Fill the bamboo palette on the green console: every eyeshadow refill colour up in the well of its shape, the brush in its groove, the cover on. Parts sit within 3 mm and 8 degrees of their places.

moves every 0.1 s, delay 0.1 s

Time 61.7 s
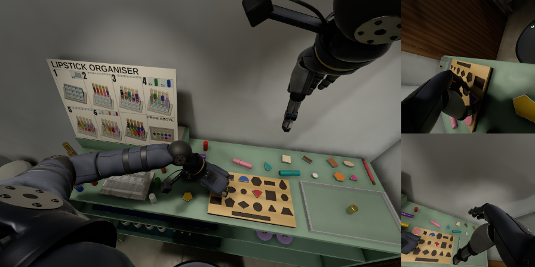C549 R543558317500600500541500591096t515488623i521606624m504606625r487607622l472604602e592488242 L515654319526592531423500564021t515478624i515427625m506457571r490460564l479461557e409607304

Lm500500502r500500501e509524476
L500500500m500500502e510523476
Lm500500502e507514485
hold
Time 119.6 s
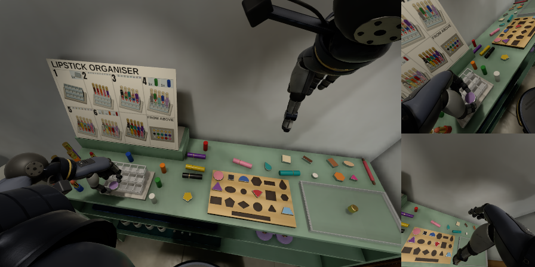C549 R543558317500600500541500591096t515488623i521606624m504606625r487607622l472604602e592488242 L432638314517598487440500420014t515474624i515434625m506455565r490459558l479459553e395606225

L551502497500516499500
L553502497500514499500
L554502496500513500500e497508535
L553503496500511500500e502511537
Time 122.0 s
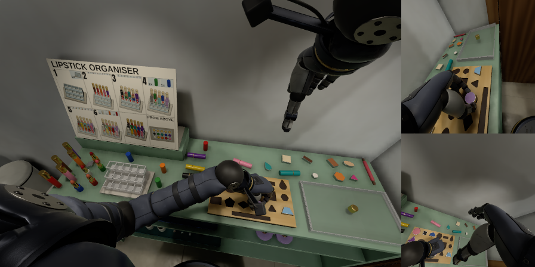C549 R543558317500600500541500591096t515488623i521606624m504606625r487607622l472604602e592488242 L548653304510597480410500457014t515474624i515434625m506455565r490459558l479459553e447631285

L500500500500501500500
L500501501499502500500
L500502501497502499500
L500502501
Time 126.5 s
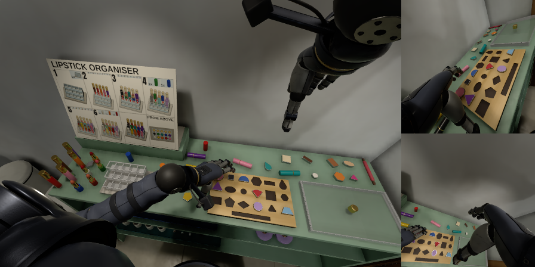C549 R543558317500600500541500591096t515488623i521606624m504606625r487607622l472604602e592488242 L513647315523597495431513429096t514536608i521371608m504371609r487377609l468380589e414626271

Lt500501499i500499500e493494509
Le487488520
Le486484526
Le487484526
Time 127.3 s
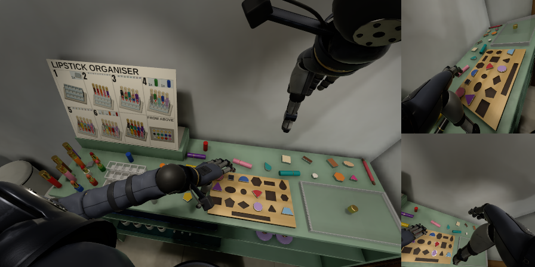C549 R543559317500600500541500591096t515488623i521606624m504606625r487607622l472604602e592488242 L513647315523597495431513429096t515537606i521370607m504370609r488369604l469375583e408619282

hold
L499493501501497499500
L498486501502494499500
L496485501504490499500
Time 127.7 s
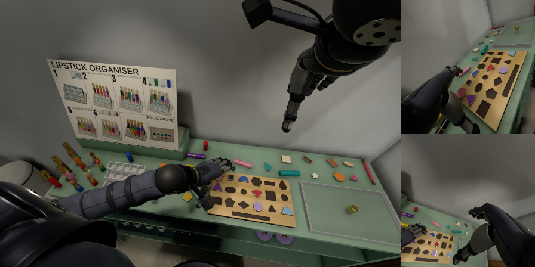C549 R543559317500600500541500591096t515488623i521606624m504606625r487607622l472604602e592488242 L513645315524597497433514427096t515537606i521370607m504370609r488369604l469375583e408620282

L495485502505486499500
L494487502506484499500
L494489503507483499500
L494490504507482499500
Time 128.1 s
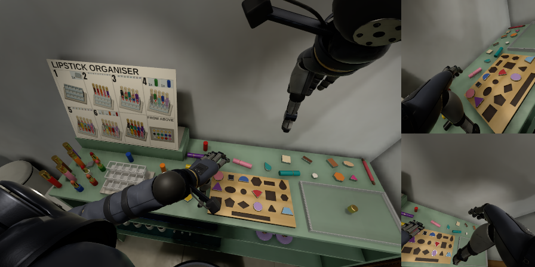C549 R543558317500600500541500591096t515488623i521606624m504606625r487607622l472604602e592488243 L511639317525596510451522416096t515537606i521370607m504370609r488369604l469375583e411624275

L493491504507482500500e518513479
L493493504506482500500e518512481
L492493504506482500500e520511481
L491493504507482501500e521510481
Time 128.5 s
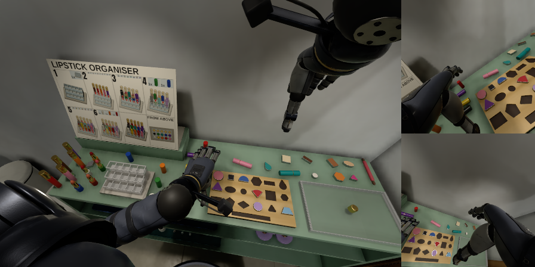C549 R543558317500600500541500591096t515488623i521606624m504606625r487607622l472604602e592488243 L507635320522594526476531408096t515537606i521370607m504370609r488369604l469375583e418629265

L490493505507482502500e521508484
L489494506506482503500e520506487
L487495507506482503500e519505489
L484495507506482503500e517505491
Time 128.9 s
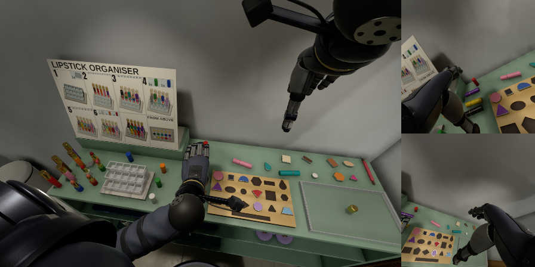C549 R543558317500600500541500591096t515488623i521606624m504606625r487607622l472604602e592488243 L502632323510591539500540408096t515537606i521370607m504370609r488369604l469375583e427633258

L482495508506481503500e515504494
L478495510506481504500e512503496
L474495511506482504500e509502498
L467495513505482504500e503501500
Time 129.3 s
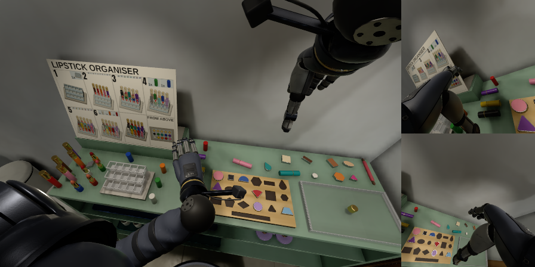C549 R543558317500600500541500591096t515488623i521606624m504606625r487607622l472604602e592488243 L492630327493587548523548416096t515537606i521370607m504370609r488369604l469375583e433634255

L461495515505482504500e497499503
L456495516505483504500e495499495
L452496516504485504500e494498488
L451497515503487504500e486496493
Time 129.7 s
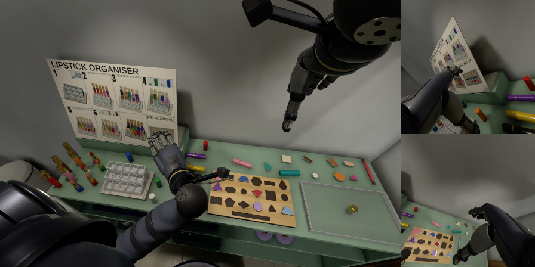C549 R543558317500600500541500591096t515488623i521606624m504606625r487607622l472604602e592488242 L474627333475583550541556428096t515537606i521370607m504370609r488369604l469375583e432634254

L450497515502490504500e477493500
L449497515502492503500e472491501
L449498515502493502500e471490500
L449498514501494502500e470488499
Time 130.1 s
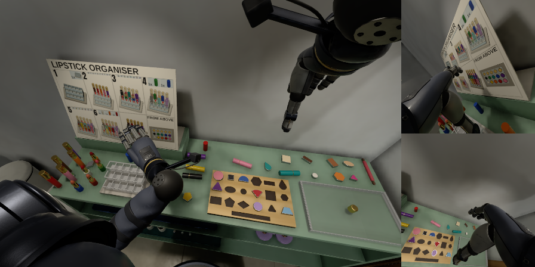C549 R543558317500600500541500591096t515488623i521606624m504606625r487607622l472604602e592488242 L451626340464580548549560437096t515537606i521370607m504370609r488369604l469375583e423632252

L449498514501495502500e469485497
L449498514501496502500e469483495
L449499514501496501500e470482494
L449499513501497501500e472481493
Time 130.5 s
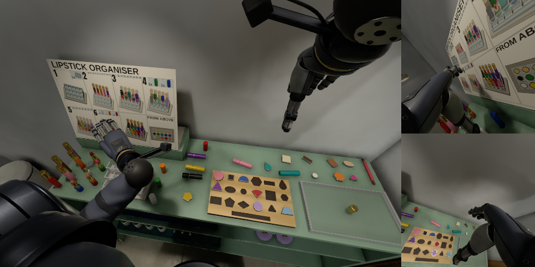C549 R543558317500600500541500591096t515488623i521606624m504606625r487607622l472604602e592488243 L428625346459579546552562441096t515537606i521370607m504370609r488369604l469375583e410625251

L449499513501498501500e474481492
L448500513501498501500e476481492
L449500513e478481493
L451500513500499501500e482482494
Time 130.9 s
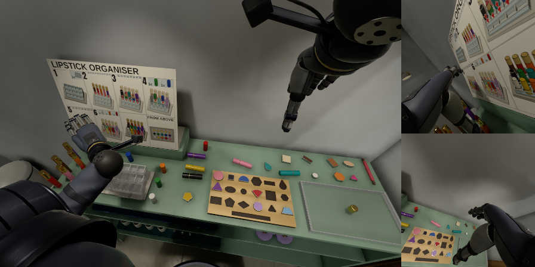C549 R543558317500600500541500591096t515488623i521606624m504606625r487607622l472604602e592488242 L405625352457578546553563443096t515537606i521370607m504370609r488369604l469375583e398617247

L453500512e485484495
L458500510e487486496
L463503509e490489497
L471514507e497495497
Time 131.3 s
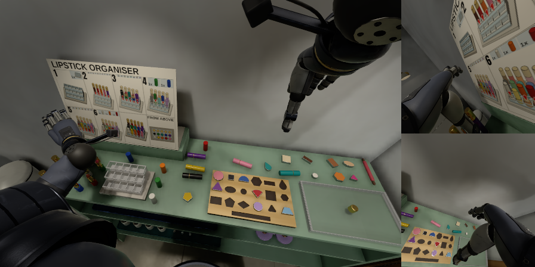C549 R543558317500600500541500591096t515488623i521606624m504606625r487607622l472604602e592488242 L385625357456578545553563443096t515537606i521370607m504370609r488369604l469375583e391609245

L479526505e503502497
L488535502e508508498
L494537501e510511499
L498530500e510510500
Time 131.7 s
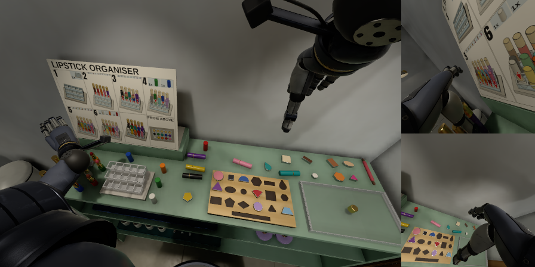C549 R543558317500600500541500591096t515488623i521606624m504606625r487607622l472604602e592488243 L377637359456578545553563444096t515537606i521370607m504370609r488369604l469375583e391610244

L500521500e507508500
L501511500e504504500
hold
hold
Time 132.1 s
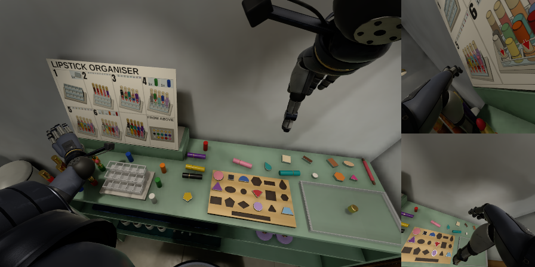C549 R543558317500600500541500591096t515488623i521606624m504606625r487607622l472604602e592488242 L377645359456578545553563444096t515537606i521370607m504370609r488369604l469375583e394613244

hold
L500501500
L499502501
L499504501
L500504500
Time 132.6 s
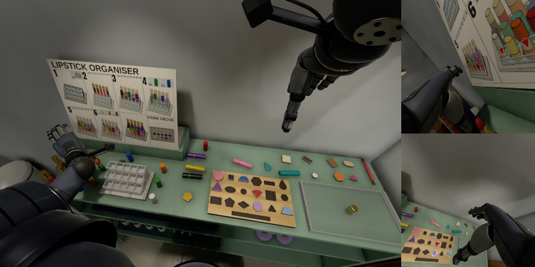C549 R543558317500600500541500591096t515488623i521606624m504606625r487607622l472604602e592488242 L376646359456578545553563444096t515537606i521370607m504370609r488369604l469375583e394613244

L500504500
L500504500
L500505500
L500500500
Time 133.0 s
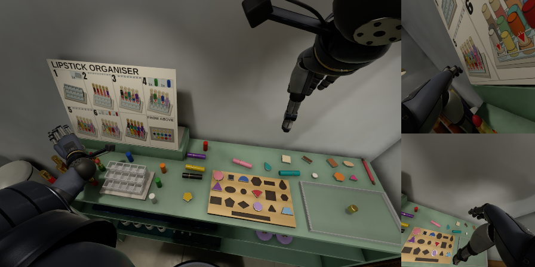C549 R543558317500600500541500591096t515488623i521606624m504606625r487607622l472604602e592488243 L376647360456578545553563444096t515537606i521370607m504370609r488369604l469375583e395614245

hold
hold
Lt501500500
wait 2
L500501500501499500500
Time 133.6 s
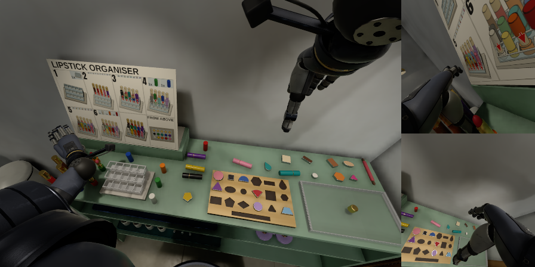C549 R543558317500600500541500591096t515488623i521606624m504606625r487607622l472604602e592488243 L376647360456578545553563443096t515536606i521370607m504370609r488369604l469375583e395614245

L500501499502499500500
L499501495
L497500491502500501500
L497500490502500502500t500500499
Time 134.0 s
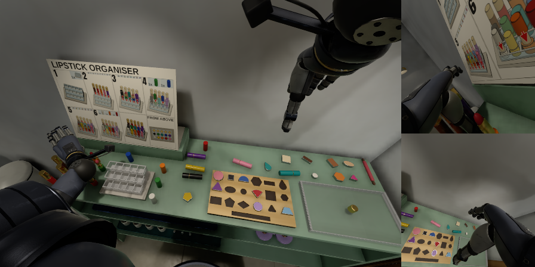C549 R543558317500600500541500591096t515488623i521606624m504606625r487607622l472604602e592488243 L376647358456577546554564445096t516536607i521370607m504370609r488369604l469375583e396614244

L497500489502500502500t498500499
L496500489502500502500
L495500490502500502500t497501499
L495500490
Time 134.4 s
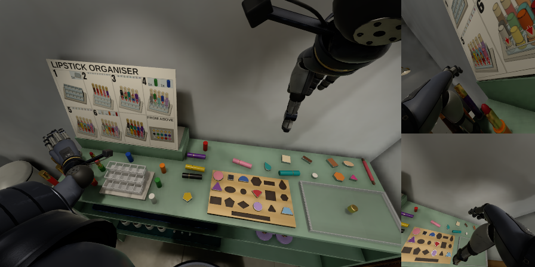C549 R543558317500600500541500591096t515488623i521606624m504606625r487607622l472604602e592488243 L375646354454575548553566447096t517536606i521370607m504370609r488369604l469375583e397614239

L496500490e498495491
L497501491e498495491
L497500491e499496491
L498500490e500497491
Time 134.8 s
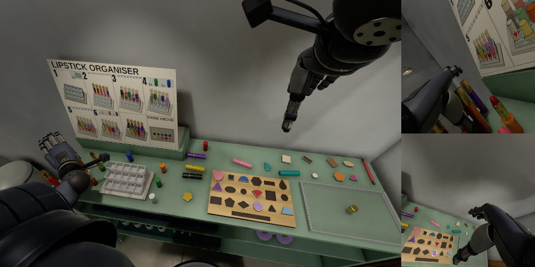C549 R543558317500600500541500591096t515488623i521606624m504606625r487607622l472604602e592488243 L374646350454574548553567447096t515536606i521370607m504370609r488369604l469375583e397612235

L498500490e501497490
L499500490501500501500t499501500e503498490
L500500490501500502500e503498490
L500500490501500502500
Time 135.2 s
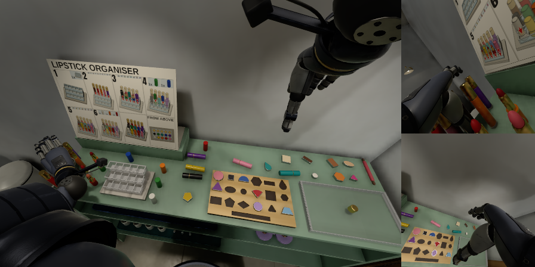C549 R543558317500600500541500591096t515488623i521606624m504606625r487607622l472604602e592488243 L373646345453574549552568448096t515536606i521370607m504370609r488369604l469375583e397611231

L500501490501500501500t499502499
L500501489
L500501489
L499501490t496502499
